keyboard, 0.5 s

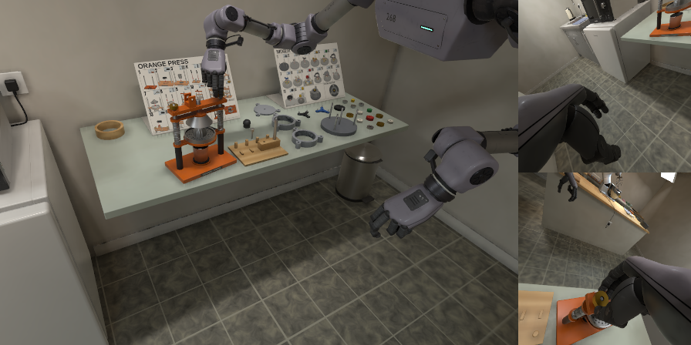R -111 430 1063, 0 100 1, 0 1 -100, 20, tips 14 29 124, 22 66 126, 5 63 125, -11 40 63, -27 37 58. L 344 531 547, 8 98 19, 96 -12 25, 59, tips 15 -9 124, 24 -84 125, 5 -84 126, -11 -40 66, -27 -37 60. Base. Camera 1479, 3 58 81, 100 -6 0

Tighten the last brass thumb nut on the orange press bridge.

R> a1 s1 e59 x15 index 0 -1 0 ring 0 0 -4 little 0 0 -2 L> x1
